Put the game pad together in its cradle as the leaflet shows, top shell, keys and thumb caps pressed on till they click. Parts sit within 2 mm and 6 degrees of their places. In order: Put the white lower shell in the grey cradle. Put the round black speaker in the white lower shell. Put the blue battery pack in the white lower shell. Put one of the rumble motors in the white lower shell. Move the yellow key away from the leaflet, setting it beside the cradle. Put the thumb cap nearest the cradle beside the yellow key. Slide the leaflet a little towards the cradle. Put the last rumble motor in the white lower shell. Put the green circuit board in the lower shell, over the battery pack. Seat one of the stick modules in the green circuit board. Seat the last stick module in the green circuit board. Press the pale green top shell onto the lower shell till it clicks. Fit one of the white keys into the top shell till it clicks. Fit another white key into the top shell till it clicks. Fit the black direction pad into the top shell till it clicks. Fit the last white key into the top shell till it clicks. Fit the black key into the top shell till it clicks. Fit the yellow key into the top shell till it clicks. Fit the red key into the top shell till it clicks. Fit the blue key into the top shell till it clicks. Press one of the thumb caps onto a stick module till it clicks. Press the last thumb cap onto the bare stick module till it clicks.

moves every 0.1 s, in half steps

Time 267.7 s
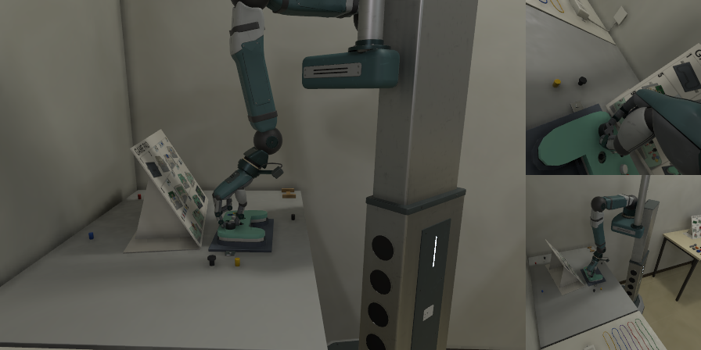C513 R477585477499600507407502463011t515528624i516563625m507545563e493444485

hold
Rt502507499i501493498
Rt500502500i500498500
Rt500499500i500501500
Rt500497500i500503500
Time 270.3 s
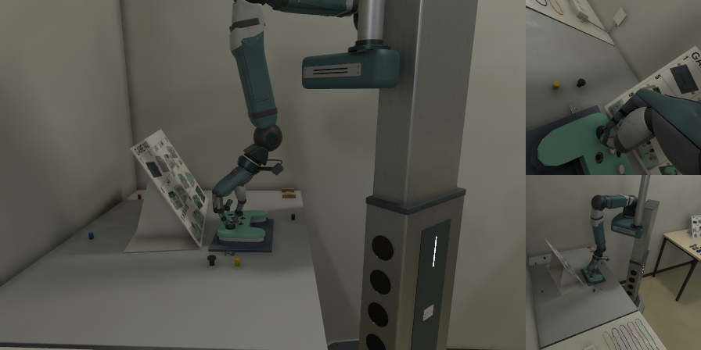C513 R477583477499600507407502463004t515530624i516556626m507543574e493442485

Ri500495500
Rt500510497i501490496m500500499
Rt500508498i501494497m500500497
Rt500508498i501494497
Rt500505500i501494498m500500497
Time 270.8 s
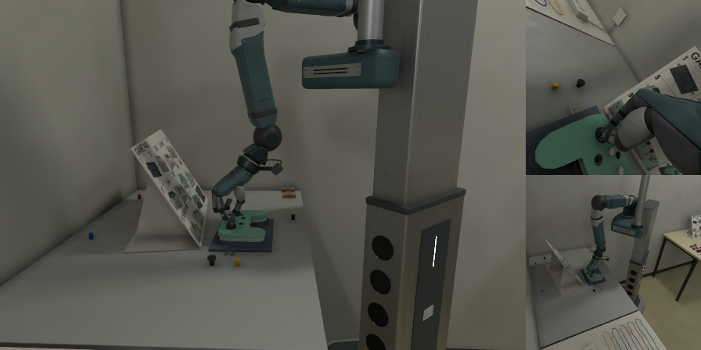C513 R477583477499600507407501463000t515537623i517551625m507543573e493442485

Rt500504500i501493498m500500498
Rt501505499i502492497m500500498
Rt500498500i500498499m500500497
R502502500
R504508500m500501498
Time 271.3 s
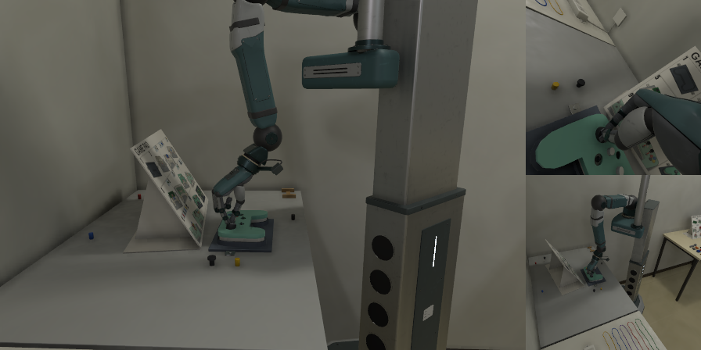C513 R477583477499600507407501463000t515538623i517552625m507543568e493442485

R502514500t501503499i501494498m500501500
R502516502t502511496i503485494
R502518502t501512496i503484493m500500499
Rt501513496i503483493
R504516500500500498500i502482492m500500498
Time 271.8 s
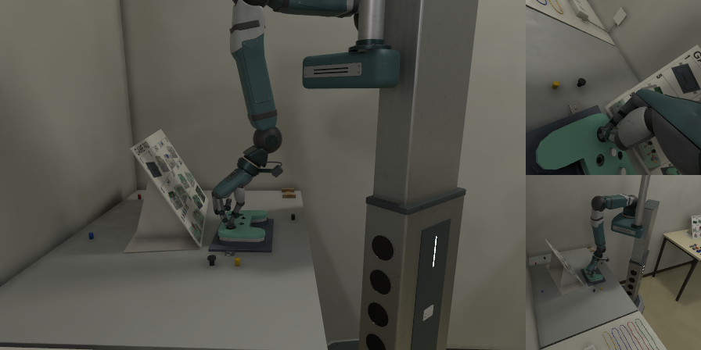C513 R477584477499600507407501463000t516541622i517552625m507544567e493443484

Rt501512496i503481492
Rt502512495i504480491m500500499
R504512502t501513495i503479490m500500499
R504492502t501514494i503478489m500500499
R503470512500502498500m500500499
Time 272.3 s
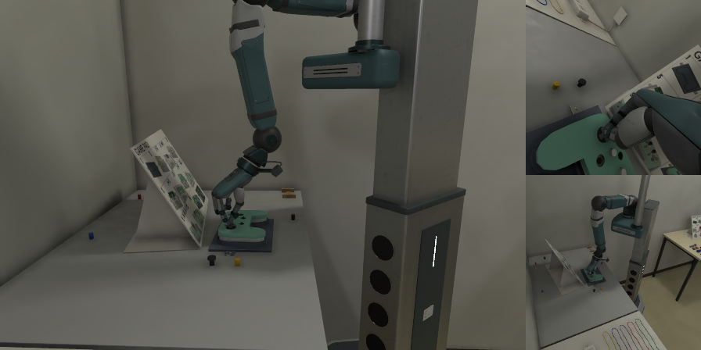C513 R477584477499600507407502463000t515543621i517552625m507544565e493442484

R503464544503512492500t501506497i502486493m500500501
R505472578503522486500t501495501i500503499m500499506
R508480597503528486500t500488503i498514501m500500506
R513484601501530490500t500487503i498514501m499500506
R532490594498532496500i498511501m500500502
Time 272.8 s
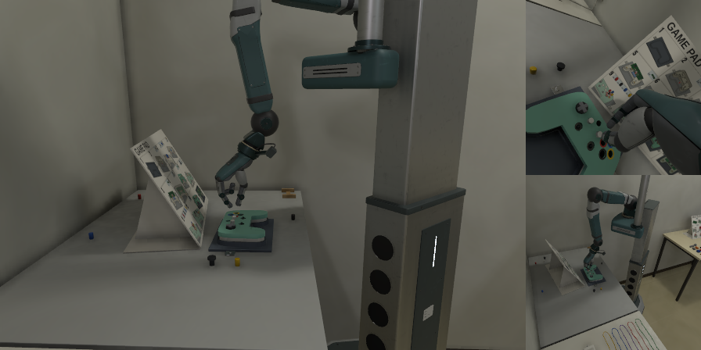C513 R480577496510599507402511482005t515533624i516561625m506544571e492433500

R548498585498530504500m500500502
R548506563497524508500m500500502
R539512541498518506500
R523510520
hold
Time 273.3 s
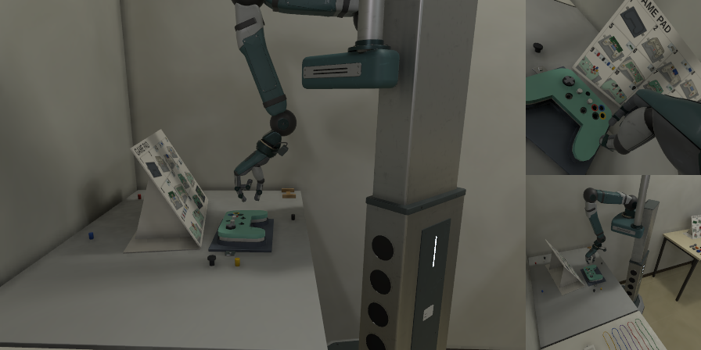C513 R490578509508600503400508501012t515528625i515565625m506544574e491438513

hold
R500500502
hold
hold
B501500503
B503500510
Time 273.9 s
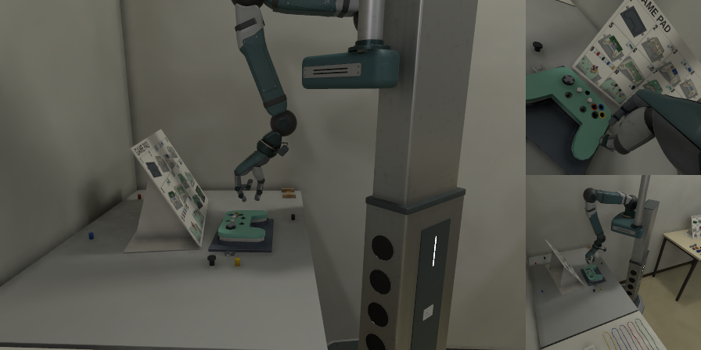C513 R490578510508600503400508501012t515528625i515565625m506544574e491438513

B506500523
B509500536
B513501548
B516501558
R500500500 B518501568
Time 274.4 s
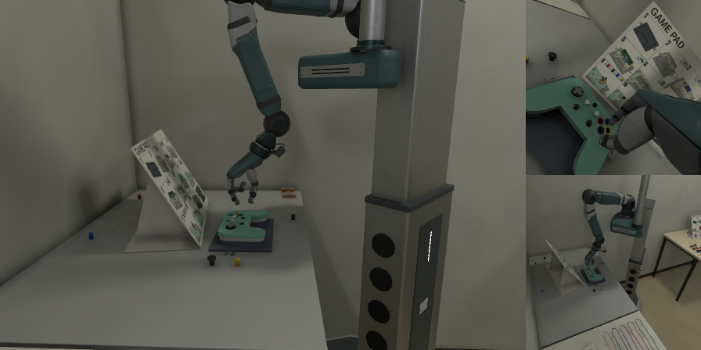C513 R485578501507600504401508487012t515528625i515565625m506544574e486438506

B520502576
R500500498 B522502583
B523502587
R500500500 B524503589
B524503588
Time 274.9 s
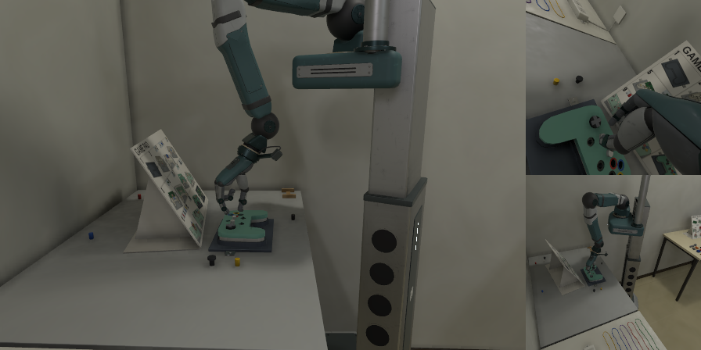C513 R479578481506600506409508459012t515528625i515565625m506544574e479438487

B524503585
B523503581
B521503575
B518502566
B516502557
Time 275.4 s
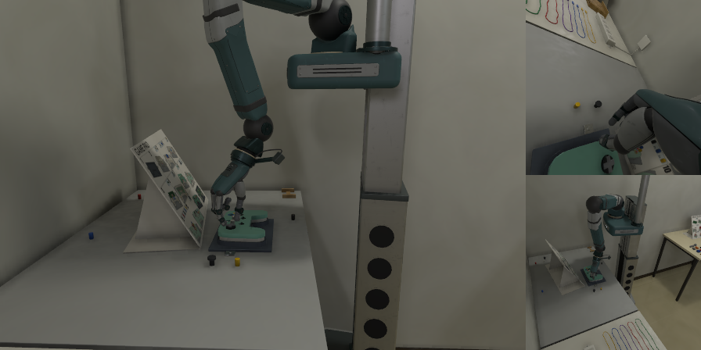C513 R479578462504600507423508437012t515528625i515565625m506544574e478438467

B514502547
B511502535
B507501522
R500500502 B503501510
hold
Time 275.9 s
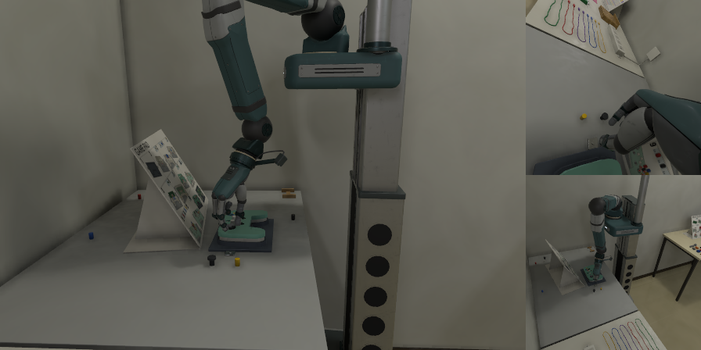C513 R481578456503600508430508429012t515528625i515565625m506544574e479438458

hold
hold
R491484517504504496500 B500500500
R481466539510508495500
R470454562513514493500
